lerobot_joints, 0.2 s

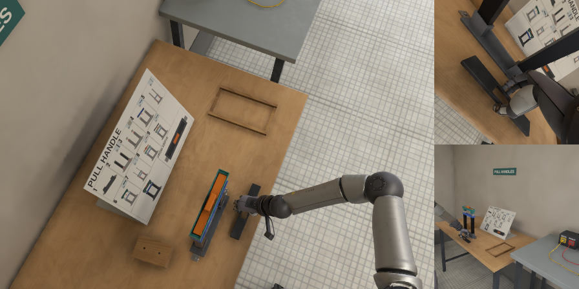R joints 85 62 54 102 -148 -24 66, 485 -216 19, 0 0 -100, 96 29 0, 29, tips 10 15 104, 17 58 106, 1 56 107, -8 34 55. Torso joints 784. Base. Camera 386 81 1349, 22 -30 -93, -78 -62 1
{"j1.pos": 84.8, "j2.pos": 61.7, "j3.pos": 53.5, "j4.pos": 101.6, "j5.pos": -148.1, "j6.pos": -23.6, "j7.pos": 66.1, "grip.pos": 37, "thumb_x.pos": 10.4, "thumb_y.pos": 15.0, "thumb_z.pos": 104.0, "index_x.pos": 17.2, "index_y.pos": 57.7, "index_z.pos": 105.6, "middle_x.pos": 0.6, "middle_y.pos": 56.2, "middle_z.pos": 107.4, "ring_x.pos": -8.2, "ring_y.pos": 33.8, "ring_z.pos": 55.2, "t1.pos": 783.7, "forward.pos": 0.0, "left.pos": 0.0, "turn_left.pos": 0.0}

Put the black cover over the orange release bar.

{"j1.pos": 93.2, "j2.pos": 65.5, "j3.pos": 51.5, "j4.pos": 108.5, "j5.pos": -141.6, "j6.pos": -27.2, "j7.pos": 61.6, "grip.pos": 17, "thumb_x.pos": 11.0, "thumb_y.pos": 22.5, "thumb_z.pos": 102.6, "index_x.pos": 17.2, "index_y.pos": 56.1, "index_z.pos": 105.3, "middle_x.pos": 2.0, "middle_y.pos": 49.7, "middle_z.pos": 104.4, "ring_x.pos": -8.2, "ring_y.pos": 33.8, "ring_z.pos": 55.1, "t1.pos": 783.8, "forward.pos": 0.1, "left.pos": -0.2, "turn_left.pos": 0.0}
